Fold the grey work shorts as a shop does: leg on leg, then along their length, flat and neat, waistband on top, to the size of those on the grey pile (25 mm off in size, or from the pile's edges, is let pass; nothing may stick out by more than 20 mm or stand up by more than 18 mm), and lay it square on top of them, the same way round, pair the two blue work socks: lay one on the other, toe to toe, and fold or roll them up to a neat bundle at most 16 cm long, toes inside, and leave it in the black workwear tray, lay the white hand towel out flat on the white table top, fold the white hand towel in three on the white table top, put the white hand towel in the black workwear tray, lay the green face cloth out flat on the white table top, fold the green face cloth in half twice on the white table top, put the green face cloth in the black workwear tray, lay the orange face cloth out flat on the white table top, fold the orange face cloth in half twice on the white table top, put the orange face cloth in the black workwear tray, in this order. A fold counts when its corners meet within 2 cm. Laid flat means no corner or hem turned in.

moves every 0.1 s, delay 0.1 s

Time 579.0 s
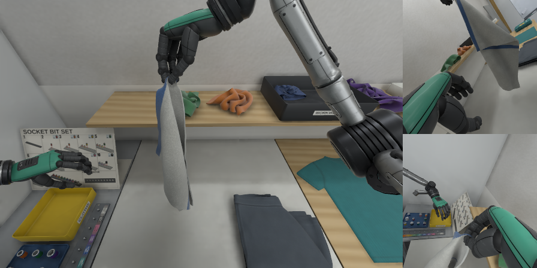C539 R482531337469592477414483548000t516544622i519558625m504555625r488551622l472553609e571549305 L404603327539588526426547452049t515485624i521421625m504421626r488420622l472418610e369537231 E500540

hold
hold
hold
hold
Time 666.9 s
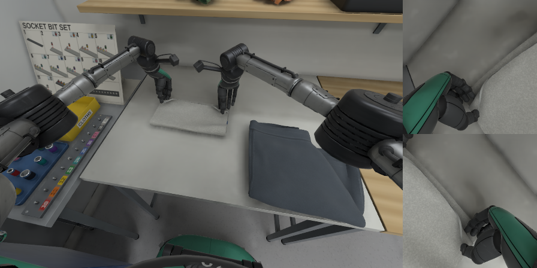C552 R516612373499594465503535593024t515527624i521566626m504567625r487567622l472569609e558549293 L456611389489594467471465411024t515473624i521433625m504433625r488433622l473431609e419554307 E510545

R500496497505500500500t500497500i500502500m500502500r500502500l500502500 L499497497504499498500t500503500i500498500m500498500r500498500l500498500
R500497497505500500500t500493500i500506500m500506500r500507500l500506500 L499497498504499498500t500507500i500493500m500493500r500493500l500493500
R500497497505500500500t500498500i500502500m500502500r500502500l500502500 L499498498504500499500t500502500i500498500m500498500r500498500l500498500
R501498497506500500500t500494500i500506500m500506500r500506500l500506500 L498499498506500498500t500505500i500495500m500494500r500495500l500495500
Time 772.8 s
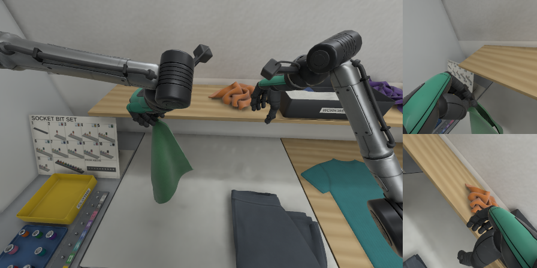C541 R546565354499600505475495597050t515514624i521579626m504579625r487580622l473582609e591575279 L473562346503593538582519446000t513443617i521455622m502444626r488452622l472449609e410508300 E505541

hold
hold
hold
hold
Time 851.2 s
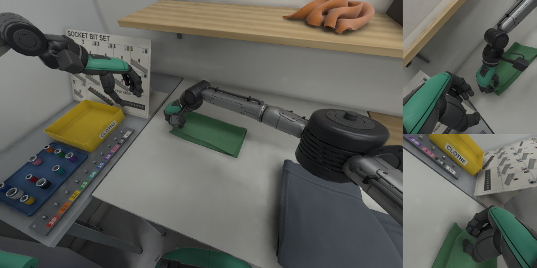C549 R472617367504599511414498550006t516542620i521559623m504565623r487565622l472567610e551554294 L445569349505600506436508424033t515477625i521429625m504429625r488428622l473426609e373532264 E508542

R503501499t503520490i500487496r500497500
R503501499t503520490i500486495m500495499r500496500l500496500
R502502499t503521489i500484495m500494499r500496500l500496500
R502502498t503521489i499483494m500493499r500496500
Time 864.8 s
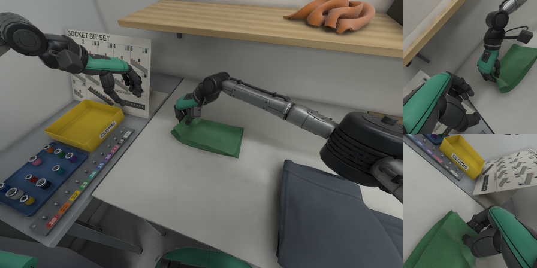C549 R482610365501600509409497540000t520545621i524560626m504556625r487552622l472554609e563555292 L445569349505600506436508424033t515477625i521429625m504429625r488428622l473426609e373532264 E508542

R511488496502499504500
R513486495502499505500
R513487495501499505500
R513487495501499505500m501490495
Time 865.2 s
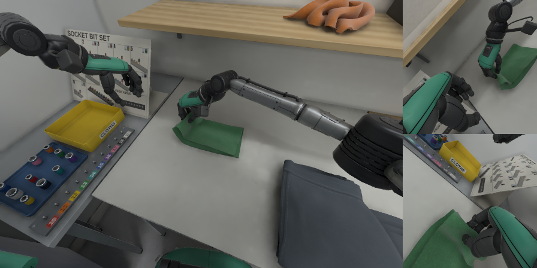C549 R486606364496599512409491539000t520545621i524560626m504556625r487552622l472554609e570556291 L445569349505600506436508424033t515477625i521429625m504429625r488428622l473426609e373532264 E508542

R513488495501499504500
R514490495502499504500t500529484
R515493494502499504500e520500492
R516495493501498505500
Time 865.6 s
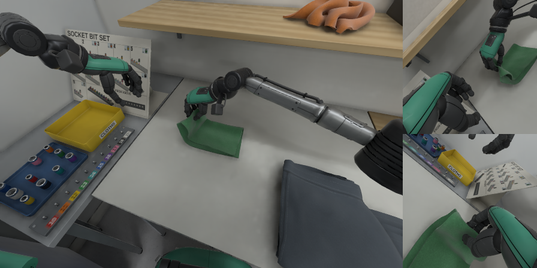C549 R491600362489598514409484538000t520545621i524560626m504556625r487552622l472554609e578556288 L445569349505600506436508424033t515477625i521429625m504429625r488428622l473426609e373532264 E508542

R517495494501498505500i496475489r500499500l500499500
R517495494501499504500m500489495
R516495494501499504500t501528483i497474489
R516499494501499504500
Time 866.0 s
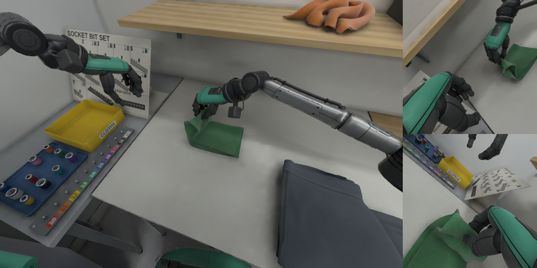C549 R498598359482597517409477536000t518546622i518561626m504556625r487551622l472553609e586557283 L445569349505600506436508424033t515477625i521429625m504429625r488428622l473426609e373532264 E508542

R516503494501499504500
R515506494501499505500t501529483
R515506494501499505500r500499500
R516506494501499504500i497473489l500499500
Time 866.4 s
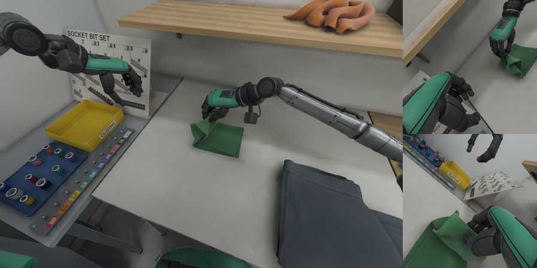C549 R505599357475595518411471534000t520546622i522561627m503554624r487551622l472553609e593560278 L445569349505600506436508424033t515477625i521429625m504429625r488428622l473426609e373532264 E508542

R516506495501498504500
R516510494500498505500
R518513493500499506500t501530483m501491496
R518514493501499506500i498473488
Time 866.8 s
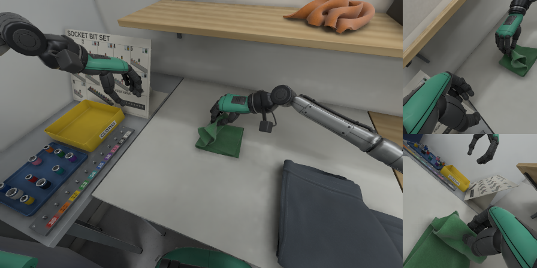C549 R512602354469593519412464531000t520546622i521561627m503554624r487550622l472552609e597565272 L445569349505600506436508424033t515477625i521429625m504429625r488428622l473426609e373532264 E508542

R516514493501498505500e507509486
R510509496501499503500t501530482i498472488m502491495r500499500e504504492
Rl500499500
hold
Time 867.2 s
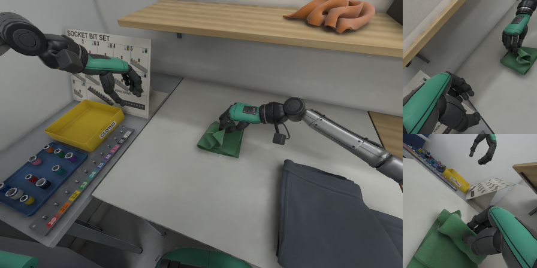C549 R518608351462590519414457529000t520546622i522561627m503553625r487550622l472552609e600568266 L445569349505600506436508424033t515477625i521429625m504429625r488428622l473426609e373532264 E508542

hold
R500500500
hold
hold
R503501498500500502500
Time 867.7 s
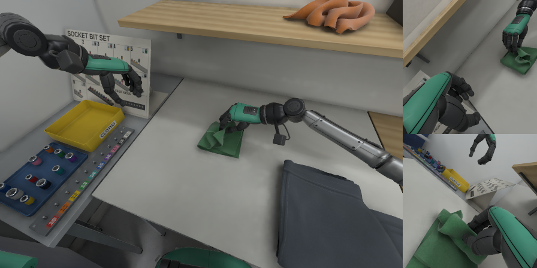C549 R518608352462590520414457529000t520546622i521561627m504553625r487549622l472551609e600569266 L445569349505600506436508424033t515477625i521429625m504429625r488428622l473426609e373532264 E508542

R506502497501500504500
R507504496501499504500
R507503496501499504500
R507503496501500504500
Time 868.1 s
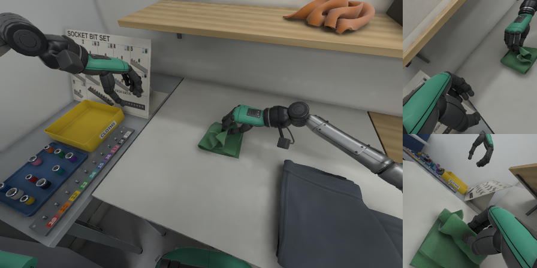C549 R520609350457588520416453528000t520546622i521561627m504553625r487549622l472551609e600571263 L445569349505600506436508424033t515477625i521429625m504429625r488428622l473426609e373532264 E508542

R507503497502500504500
R505505498501500503500
R504507498500500503500
R504507498500500503500
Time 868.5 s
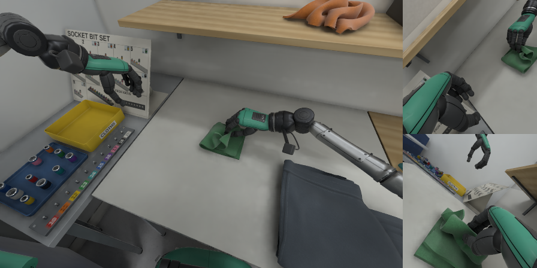C549 R522611349453585522419448527000t520546622i521561627m504553625r487549622l472551609e601573260 L445569349505600506436508424033t515477625i521429625m504429625r488428622l473426609e373532264 E508542

R504507498500500503500
hold
hold
R500500500
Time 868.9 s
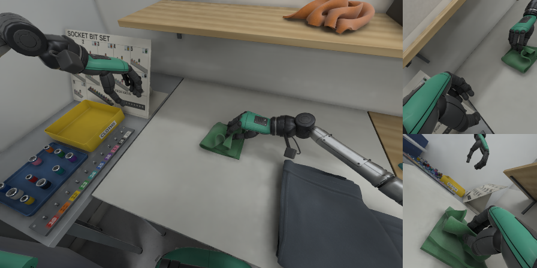C549 R523613349450584522421445527000t520546622i521561627m504553625r487549622l472551609e600575258 L445569349505600506436508424033t515477625i521429625m504429625r488428622l473426609e373532264 E508542

hold
hold
L518504498500493500500i500501500r500501500l500501500
L535508496500487500500t500498500i500501500r500502500
L543510495500484501500t500499500m500501500
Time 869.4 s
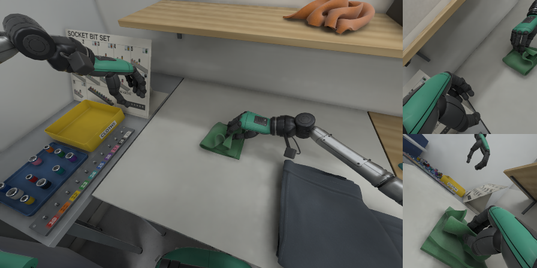C549 R524613349450584522421445527000t520546622i521561627m504553625r487549622l472551609e601576259 L451570349505600506442508419033t515477625i521429625m504429625r488428622l472427609e374532265 E508542

L543509496500484501500t500499500m500501500l500502500
L542509496500484500500t500499500i500501500m500502500
L541509495500484500500t500498500i500502500m500502500r500501500
L542509495500484500500t500495499m500501500l500501500e530500539
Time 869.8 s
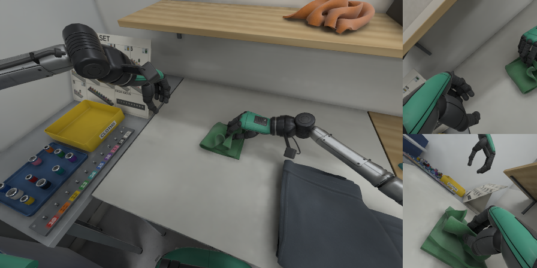C549 R523613349450584522421445527000t520546622i521561627m504553625r487549622l472551609e600575258 L469575347503600506462507408031t515476625i521430625m504430625r488430622l472428609e381533279 E508542

L541510496500484500500t500499500m500501500r500501500e535500539
L537512497500485500500e537503535
L532516497500487500500e535506529
L529516498500488500500
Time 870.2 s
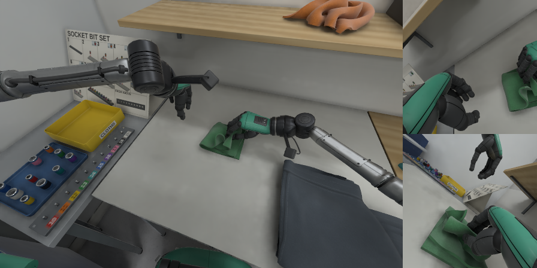C549 R523613349450584522421445527000t520546622i521561627m504553625r487549622l472551609e600575258 L485580345501600506484507401027t515474624i521432625m504432625r488431622l472429609e395534295 E508542

L528517498500487500500t500499500r500501500l500501500
L529516498500487500500t500499500i500501500m500501500
L530517498500488500500m500501500
L530517498499488500500
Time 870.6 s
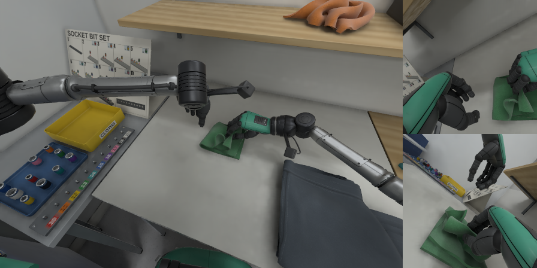C549 R523613349450584522421445527000t520546622i521561627m504553625r487549622l472551609e600575258 L498587344500600506504506400026t515474625i521432625m504432625r488432622l472430609e411538305 E508542

R500500500 L527517498499488500500e539509511
L519514498500493500500e528504507
L512513499e515505503
L508513499
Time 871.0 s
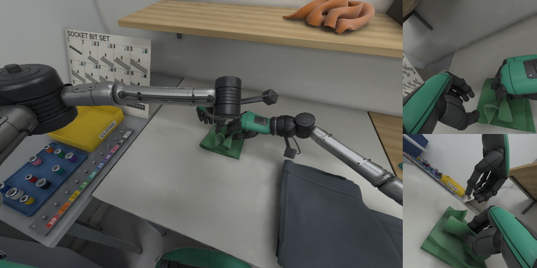C549 R523613349450584522421445527000t520546622i521561627m504553625r487549622l472551609e600575258 L508594344499600505517505402026t515473625i521433625m504433625r488432622l472430609e426542310 E508542

L507511499500500500500
L504506500
L501502500
hold
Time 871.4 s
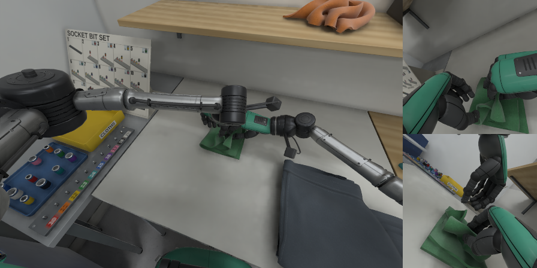C549 R523613349450584522421445527000t520546622i521561627m504553625r487549622l472551609e600575258 L511598344499600505517505402026t515473625i521433625m504433625r488432622l472430609e430544310 E508542

hold
hold
L500502500
L501504500
L501505499
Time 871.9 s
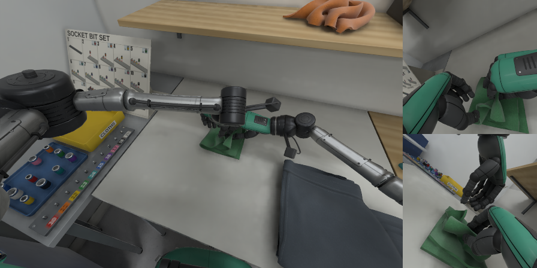C549 R523613349450584522421445527000t520546622i521561627m504553625r487549622l472551609e600575258 L510599344499600505517505402026t515473625i521433625m504433625r488432622l472430609e430544310 E508542

L501505499
L501505499
L501505500
L501506500
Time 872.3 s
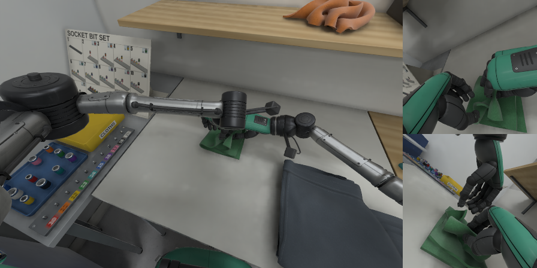C549 R523613349450584522421445527000t520546622i521561627m504553625r487549622l472551609e600575258 L511601343499600505517505402026t515473625i521433625m504433625r488432622l472430609e430545310 E508542

L501506499
L501505499
L500505500
L500505500
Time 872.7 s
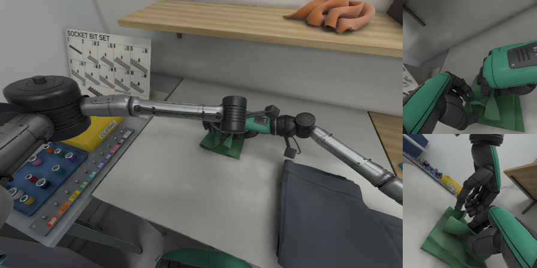C549 R523613349450584522421445527000t520546622i521561627m504553625r487549622l472551609e600575258 L511604343499600505517505402026t515473625i521433625m504433625r488432622l472430609e431547310 E508542

L500505500
L500505500
L500505500
hold
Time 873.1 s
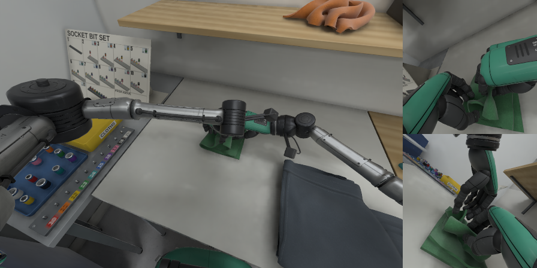C549 R523613349450584522421445527000t520546622i521561627m504553625r487549622l472551609e600575258 L511606343499600505517505402026t515473625i521433625m504433625r488432622l472430609e431548310 E508542

L500501499
hold
hold
Lt500496500i500503500m500503500r500504500l500504500
Lt500495500i500505500m500505500r500506500l500505500
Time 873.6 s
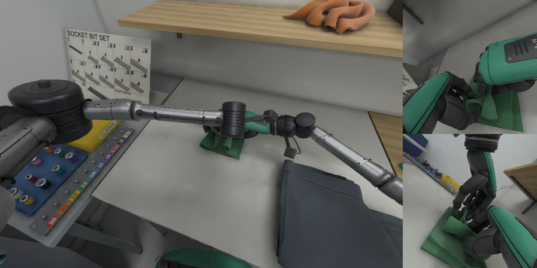C549 R523613349450584522421445527000t520546622i521561627m504553625r487549622l472551609e600575258 L511607343499600505517505402026t515473625i521433625m504433625r488432622l472430609e431548310 E508542

Lt500495500i500505500m500505500r500506500l500505500
Lt500498500m500502500r500505500l500505500
Lt500492498i500504499m500502499r500505500l500506500
Lt500498500i500502500m500502500r500501500l500501500
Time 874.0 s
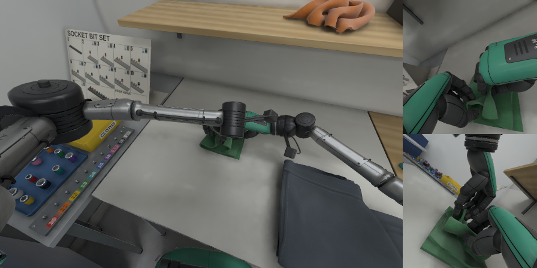C549 R523613349450584522421445527000t520546622i521561627m504553625r487549622l472551609e600575258 L511607343499600505517505402016t515468625i521438625m504438625r488439622l472437609e431548310 E508542

Lt500493498i500504499m500502499r500503500l500503500
Lt500501501i500501501m500501501r500504500l500503500
Lt500498500i500504500m500504500r500506500l500506500
Lt500499501r500506500l501506500
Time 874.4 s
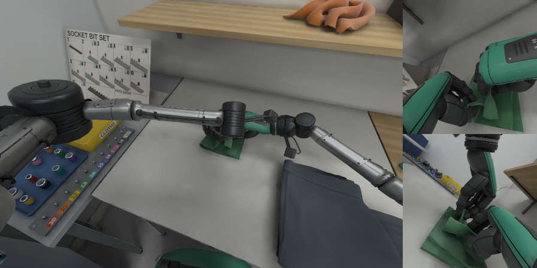C549 R523613349450584522421445527000t520546622i521561627m504553625r487549622l472551609e600575258 L511607343499600505517505402008t515464624i521441625m504440625r488443622l472441609e431548310 E508542

Lt500497500i500505500m500505500r500506499l501506500
Lt500496500i500505500m500505500r500506499l500506500
Lt500496500i500505500r500505500l500506500
Lt500495500i500507499m500505500
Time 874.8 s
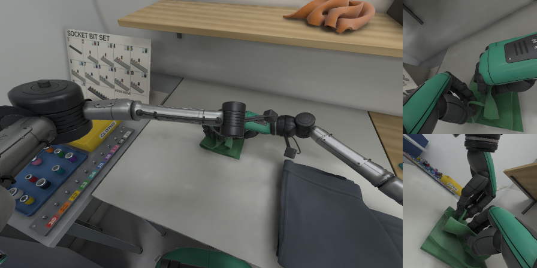C549 R523613349450584522421445527000t520546622i521561627m504553625r487549622l472551609e600575258 L511607343499600505517505402002t515462625i521445626m504446625r488451621l472448610e431548310 E508542

Lt500494500i500507499m500505500
Lt500493499i500508498m500505500
Lt500492498i499506498m500502499
Lt502476491i498514495m500506497
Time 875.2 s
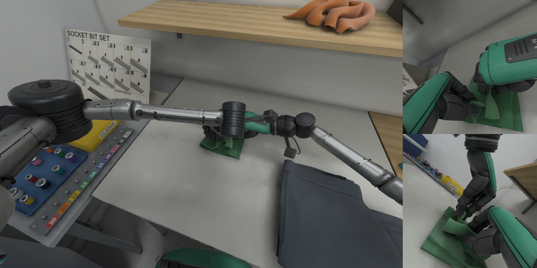C549 R523613349450584522421445527000t520546622i521561627m504553625r487549622l472551609e600575258 L511607343499600505517505402000t515463626i522447627m504450626r488453622l472451610e431548310 E508542

Lt504462482i497521491m501509495
Lt505455476i498526488m501511494
hold
hold
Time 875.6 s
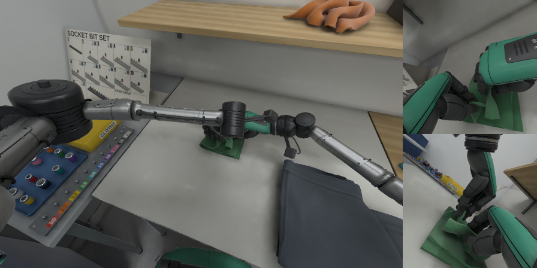C549 R523613349450584522421445527000t520546622i521561627m504553625r487549622l472551609e600575258 L511607343499600505517505402000t515461626i522447626m503452625r488453622l472451610e431548310 E508542

Lt506456476
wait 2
R501498500t501529483i498472488
R501497500t499520490i499478492m500495497r500502500l500503500
R502497500t496499499i499493496m500504499r500511501l500510501
R503498500t495491502i498495498m500504501r500508500l501506500
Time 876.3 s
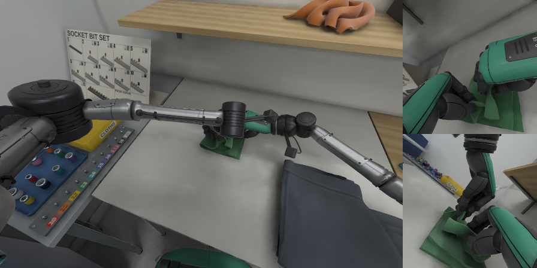C549 R524612349450584522421445527000t520546622i522561627m504553625r487549622l472551609e601575258 L511607343499600505517505402000t514461626i521447626m502452625r488453622l472451610e431548310 E508542

R503498499t494484502i498501498m501509501r501508499l500509500
R504499499t495487502i499498498m500505501l500504500
R507499498t496485501i500506499m500509500r500508500l500508500
R510500497t499497500i500502500m500502500r500504500l500504500
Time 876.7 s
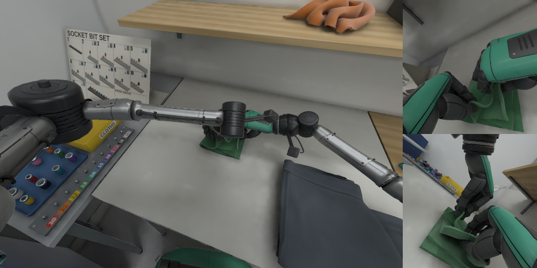C549 R525611349450584522421445527013t515533624i521560625m504561625r488559621l472561609e601575258 L511607343499600505517505402000t514461626i521447626m502452625r488453622l472451610e431548310 E508542

R512501496t501495500i500508501m500506500r500508500l500508500
R513501496t501497500i500506501m500505500r500506500l500507500
R513499496r500506500e507495495
R514498496t500498500m500502500
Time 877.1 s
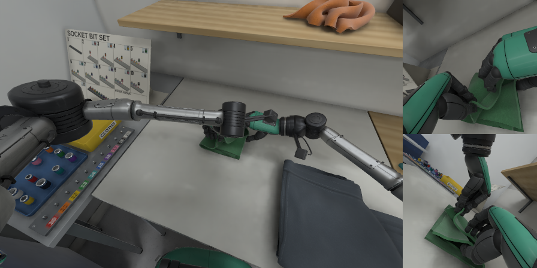C549 R530612347450584522421445527026t515526624i521567626m504567625r488567621l473569609e603574255 L511607343499600505517505402000t514461626i521447626m502452625r488453622l472451610e431548310 E508542

R515497496r500501500
R516497495t500499500i500501500m500501500r500501500l500501500
R519489495499499498500
R522481495498500497500t500498500i500502500m500502500r500502500l500502500
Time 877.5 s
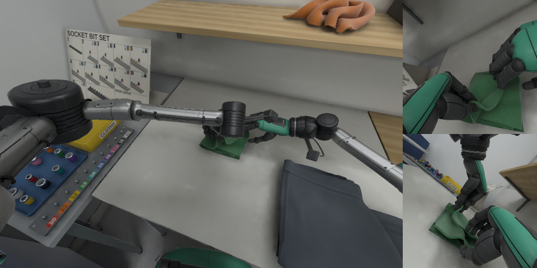C549 R537611345450584522421445527030t515524624i521569626m504569625r488570621l473572609e606572252 L511607343499600505517505402000t514461626i521447626m502452625r488453622l472451610e431548310 E508542

R523478495498500497500
R523478495499500496500
R523478495498500495500
R523479494498500494500
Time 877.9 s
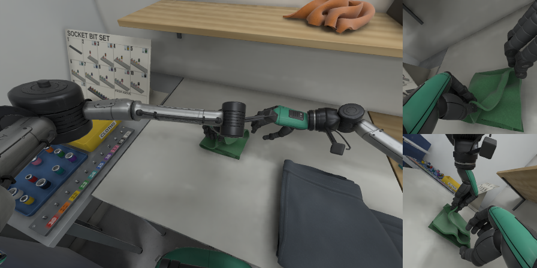C549 R547602343454587520418450528034t514522624i521571626m504571625r488572622l473574609e612566249 L511607343499600505517505402000t514461626i521447627m502452625r488453622l472451610e431548310 E508542

R524480494498500494500e511480495
R522481494498500494500
R514487496498500496500
hold
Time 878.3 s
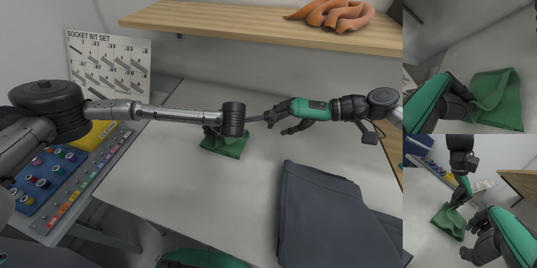C549 R557594340462591518414458530034t514522624i521571626m504571625r488572622l473574609e617558247 L511607343499600505517505402000t514461626i521446627m502452625r488453622l472451610e431548310 E508542

hold
hold
hold
hold
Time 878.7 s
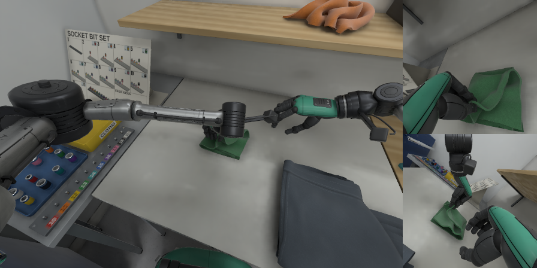C549 R558593340463592517414460530034t514522624i521571626m504571625r488572622l473574609e617557246 L511607343499600505517505402000t514460626i521446627m502452625r488453622l472451610e431549310 E508542

hold
hold
hold
R500500500
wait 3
L506500495503496500500
L511501491506493501500
L514501488506491501500e525503502
